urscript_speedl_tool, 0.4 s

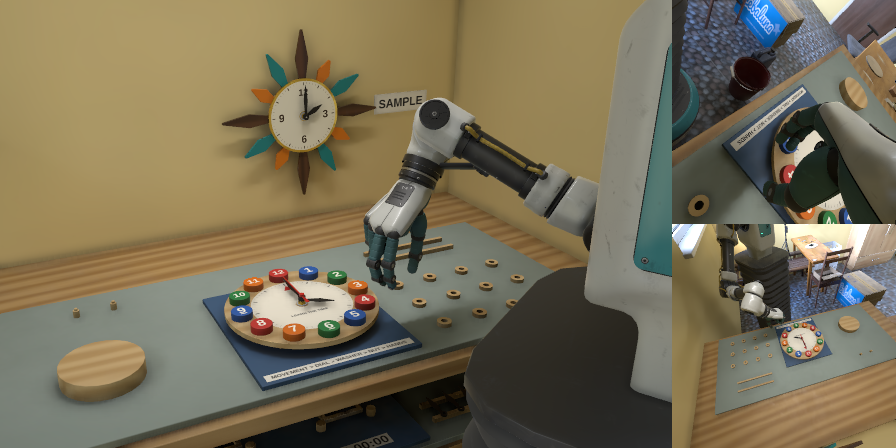R 98 476 1000, 2 100 4, -69 4 -72, 44, tips 15 17 125, 24 77 125, 6 77 126, -10 40 66, -22 39 60. Base. Camera 590, 0 37 93, 100 0 0

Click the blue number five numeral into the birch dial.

speedl(in_tool([0.073, -0.080, -0.061, -0.07, -0.01, 0.00]), a=5)
rq_move(136)
set_thumb([0.000, 0.000, 0.000])
set_index([0.000, 0.000, 0.000])
set_middle([0.000, 0.000, 0.000])
set_ring([0.000, 0.000, 0.000])
set_little([0.000, 0.000, 0.000])
set_base([0.000, 0.000, 0.000])
